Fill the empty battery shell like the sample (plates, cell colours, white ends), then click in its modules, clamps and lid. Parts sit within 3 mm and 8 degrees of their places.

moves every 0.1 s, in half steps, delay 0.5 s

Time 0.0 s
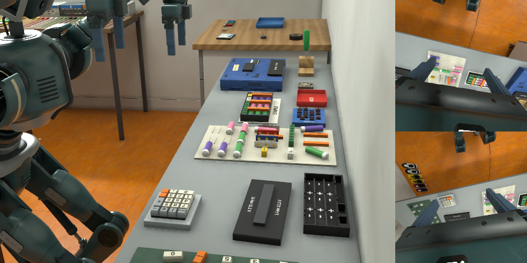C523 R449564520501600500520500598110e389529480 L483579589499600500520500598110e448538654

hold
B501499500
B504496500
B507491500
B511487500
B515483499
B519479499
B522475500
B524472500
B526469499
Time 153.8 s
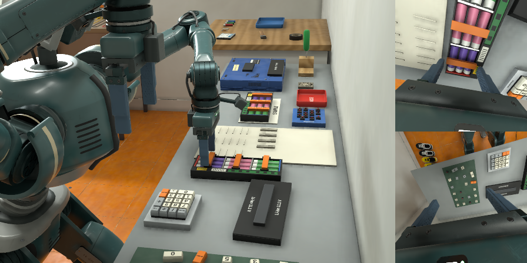C523 R476564419501600500521500598110e419540382 L501634526499600500480500402071e496566600

hold
hold
hold
hold
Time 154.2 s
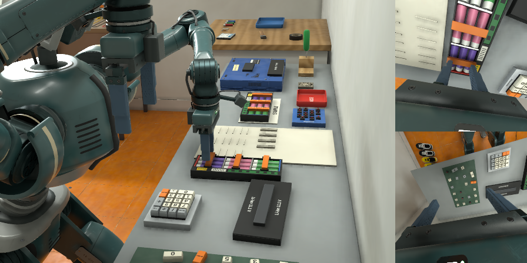C523 R476564419501600500521500598110e419540382 L501633526499600500480500402035e496566600

L504500499
L508500499
L508508499
L506520499
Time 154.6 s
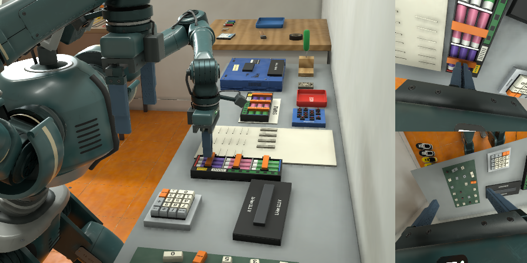C523 R476564419501600500521500598110e419540382 L501633526499600500480500402000e496566600

L502526500e505506493
L500528500e505506493
L500532500e505508495
L500534500
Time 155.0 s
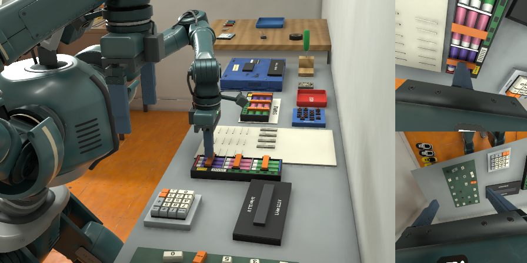C523 R476564419501600500521500598110e419540382 L503634526499600500480500402000e496566600

hold
hold
hold
L500516500
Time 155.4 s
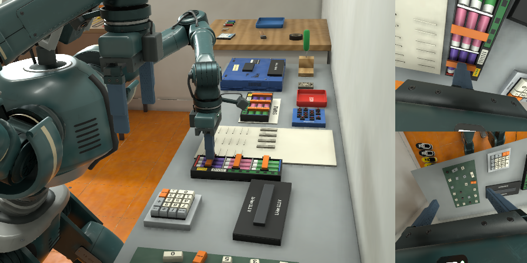C523 R475564419501600500521500598110e419540382 L503635526500600500480500402000e496566599

L502502498500498502533
L508488483500486500500
L519478465500472498500
L532482443500454500500
L542492425498438500500
L547498417498428500500e534480410
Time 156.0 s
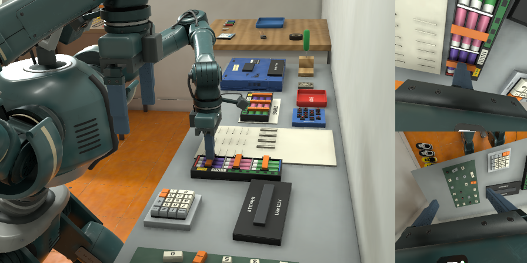C523 R476564419501600500521500598110e419540382 L503635526500600500480500402000e496566599

L547500415500426498500
L548500412500426498500
L548500412500426500500
L549500414500426500500
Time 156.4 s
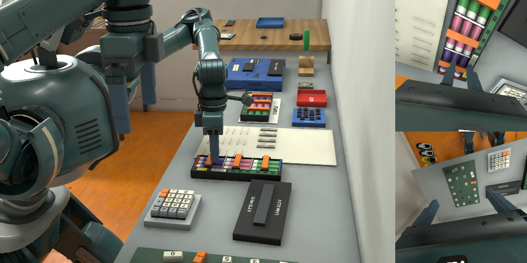C523 R476564419501600500521500598110e419540382 L507632519499600501500501400030e500563592

L549500414500428500500
L544502421500434500500
L537502432500442498500
L528506452500456498500
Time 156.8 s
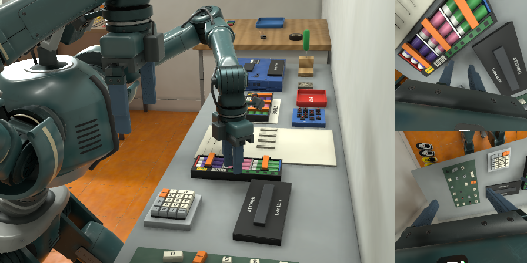C523 R476564419501600500521500598110e419540382 L517632501500600501551501414033e506560573

L518510469498472500500
L510508484498486500500
hold
hold
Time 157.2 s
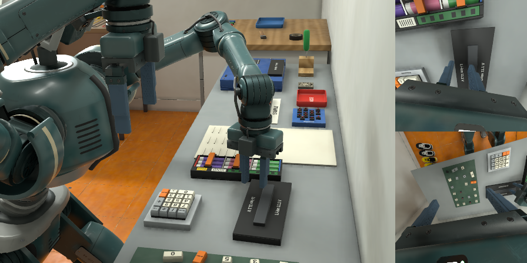C523 R476564419501600500521500598110e419540382 L529632481499600502590502456033e509561549

hold
L498508502
L497518505500500498500
L499524504
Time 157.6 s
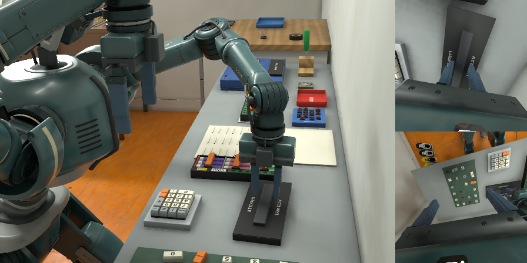C523 R476564419501600500521500598110e419540382 L532633475499600501597502474033e509562544

L500520502
L500516500
L500510500500500500467
hold
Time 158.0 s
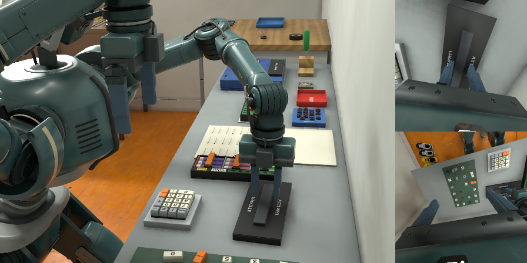C523 R476564419501600500521500598110e419540382 L532634475499600501596501474033e509563545

hold
hold
L500496500
L500476500
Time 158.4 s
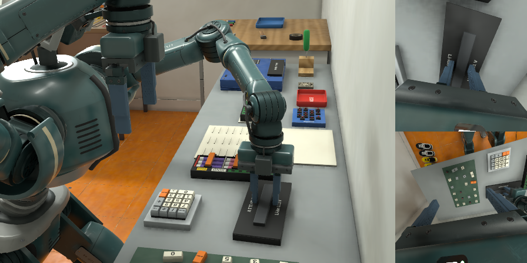C523 R476564419501600500521500598110e419540382 L531638476500600501596501474033e510564545

L498452502500504500500
L494440515500522500500
L486444532500544500500
L481464549500566500500
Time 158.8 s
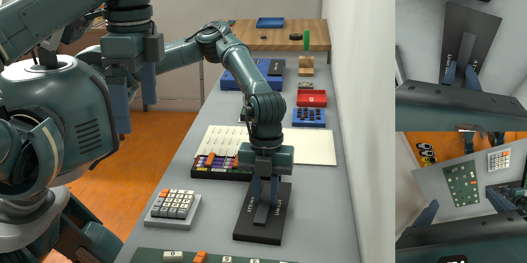C523 R476564419501600500521500598110e419540382 L532639476500600501596501474023e510564545

L478486560500580500500e497492567
L477500564500586500500e498500569
L477500564500588500500
L477500564500588500500
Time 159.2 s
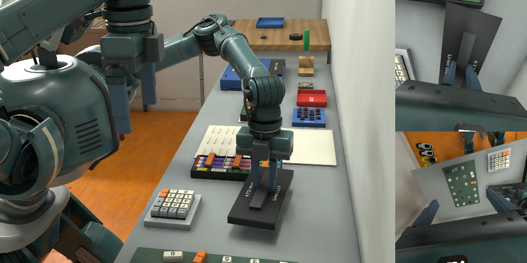C523 R476564419501600500521500598110e419540382 L531629478500600501593500463023e509561547

L477502564502586502500
L478500558502578502500
L481502549500568500500
L487510534500548500500
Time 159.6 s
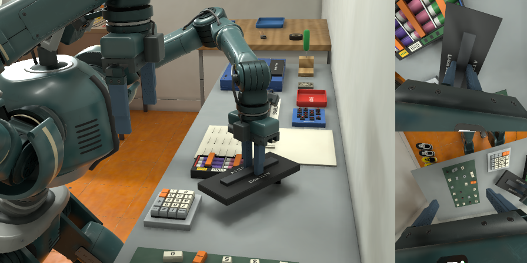C523 R476564419501600500521500598110e419540382 L526626491500600500556500417023e508558561

L493516521500530500500
L497512510500514500500
hold
hold
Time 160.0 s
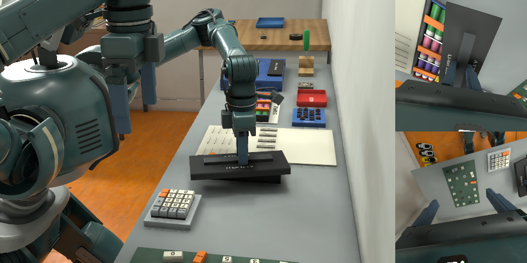C523 R476564419501600500521500598110e419540382 L521626504500600500499500400023e507561575

hold
L505500522
L510500543496500499500
L510500557492500499500e472506562
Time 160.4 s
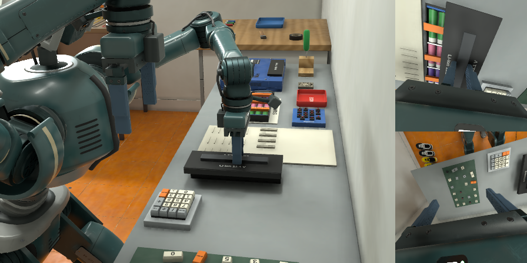C523 R476564419501600500521500598110e419540382 L519628508500600500480500402023e506564581

L506500558492500499500
L504502542
L503506522
L501510506
L500512500
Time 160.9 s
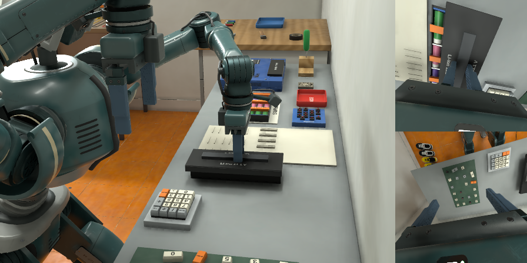C523 R476564419501600500521500598110e419540382 L520628514500600498480498402023e502565590

L500512500
L500512498
L503508494
L507504489
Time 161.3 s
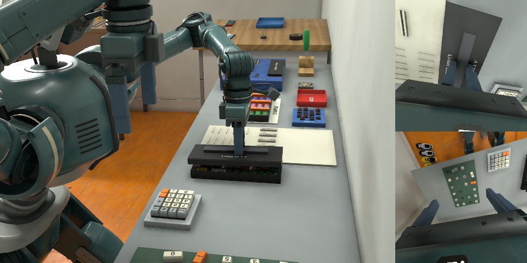C523 R476564419501600500521500598110e419540382 L521629521501600495480495402023e499567595

L507504491504500499500
L503508495508500501500
L504508497506500499500
L502506498504500499500
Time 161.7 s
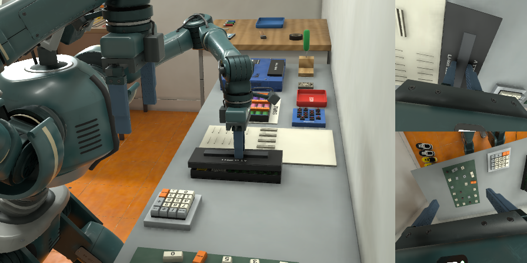C523 R476564419501600500521500598110e419540382 L521632521501600495480495402023e500568595

hold
hold
L502512500
L502520500
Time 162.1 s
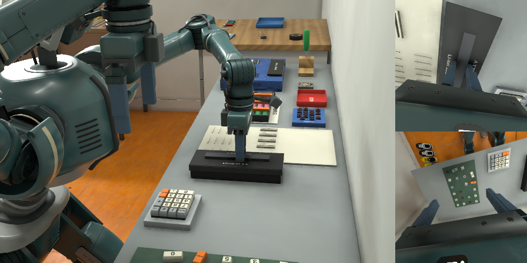C523 R476564419501600500521500598110e419540382 L522633520499600499480498402023e501568592

L502528500
L502536500
L502536500
hold
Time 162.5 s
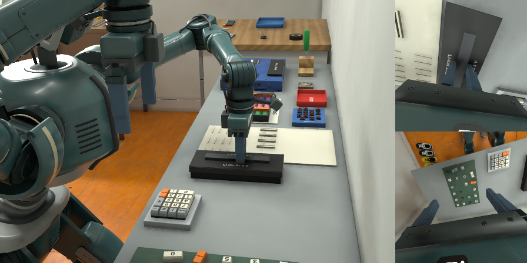C523 R476564419501600500521500598110e419540382 L522634520499600500480500402023e502567591

L502522498
L502508498
L502502498
L502496498
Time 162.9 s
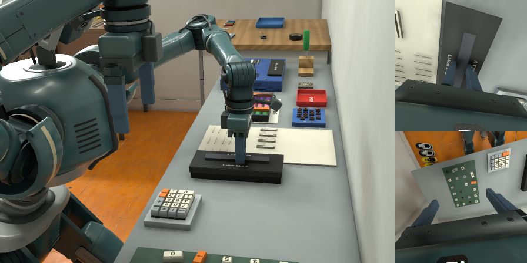C523 R475564419501600500521500598110e419540382 L522634520500600500480500402023e502568591

hold
hold
L502496500
hold
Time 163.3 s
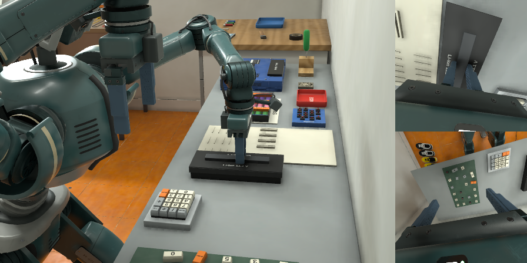C523 R476564419501600500521500598110e419540382 L522634520500600500480500402023e502568591

hold
L500500500
L500504500500500500510
L500504500
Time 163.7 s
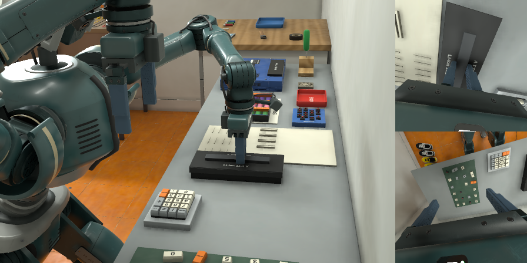C523 R476564419501600500521500598110e419540382 L522634519500600500480500402023e502568591

hold
hold
L500498500
L500480500
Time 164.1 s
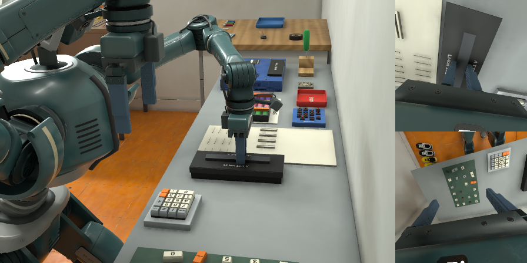C523 R476564419501600500521500598110e419540382 L522634519500600500480500402023e502568591

L500456500500500500540
L498430500500500500540
L498416500500500500540e486462500
L500416500500500500536e487460494
L500426500
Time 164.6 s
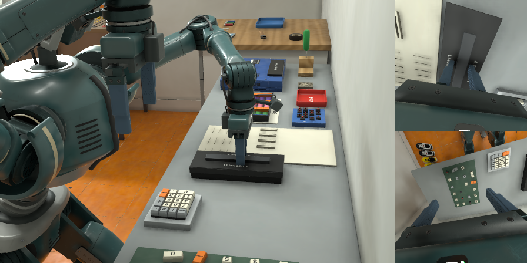C523 R476564419501600500521500598110e419540382 L522634519500600500480500402033e502568591

L500442500
L500460500
L500480500
hold
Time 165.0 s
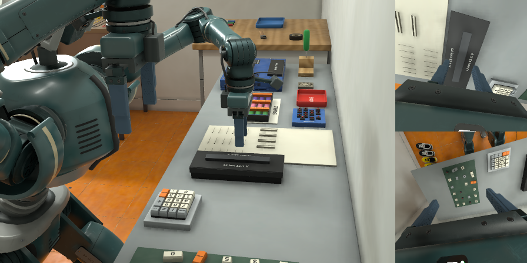C523 R476564419501600500521500598110e419540382 L522618519500600500480500402057e500562591

hold
hold
hold
hold
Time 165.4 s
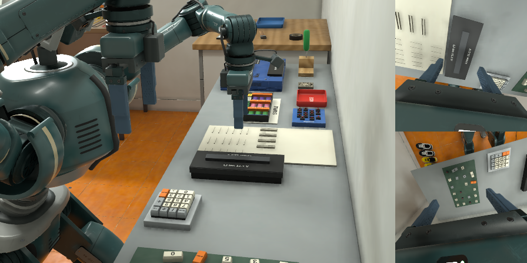C523 R476564419501600500521500598110e419540382 L522607519500600500480500402080e498557590

L500500500
hold
hold
hold
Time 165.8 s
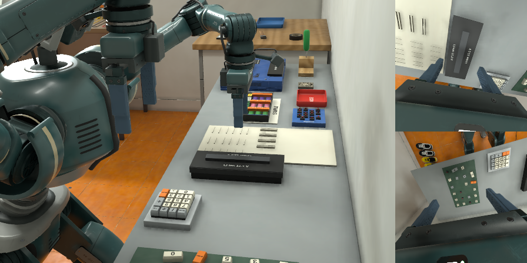C523 R476564419501600500521500598110e419540382 L522607519500600500480500402080e498557590

hold
hold
hold
hold
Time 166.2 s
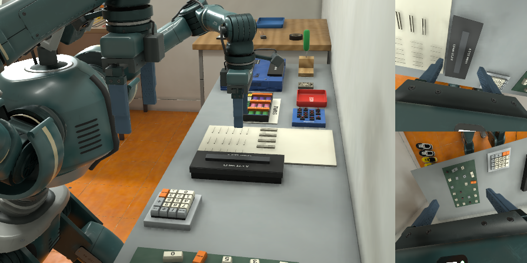C523 R476564419501600500521500598110e419540382 L522607519500600500480500402080e498557590

done
